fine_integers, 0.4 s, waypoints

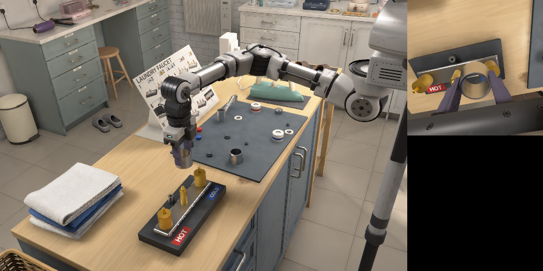R 670 373 178, 0 -1 -100, 6 -100 1, 46. Base. Camera 106 1108 838, 46 -70 -54, -85 -52 -5
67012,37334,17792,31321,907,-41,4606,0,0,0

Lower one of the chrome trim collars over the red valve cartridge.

63819,51328,17163,31325,1017,-4,3644,-12,4,-1
